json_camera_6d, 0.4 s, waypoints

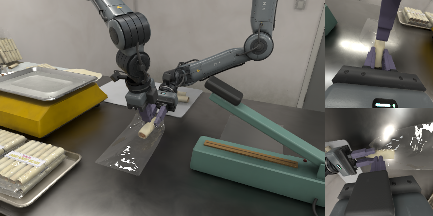R -48 28 774, 13 71 69, -38 68 -63, 2. L -33 46 819, -37 75 -54, -91 -18 37, 23. Base. Camera 433, 1 -90 -43
{"right": {"position": [-0.048, 0.028, 0.774], "rotation": [0.914, 0.183, -0.362, -0.384, 0.677, -0.628], "gripper": 0.002}, "left": {"position": [-0.033, 0.046, 0.819], "rotation": [-0.176, -0.632, -0.754, -0.912, -0.183, 0.366], "gripper": 0.023}, "base": [0.000, 0.000, 0.000]}

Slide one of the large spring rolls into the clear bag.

{"right": {"position": [-0.048, 0.028, 0.773], "rotation": [0.914, 0.184, -0.362, -0.376, 0.719, -0.584], "gripper": 0.000}, "left": {"position": [-0.036, 0.041, 0.809], "rotation": [-0.198, -0.578, -0.792, -0.912, -0.188, 0.365], "gripper": 0.021}, "base": [0.000, 0.000, 0.000]}
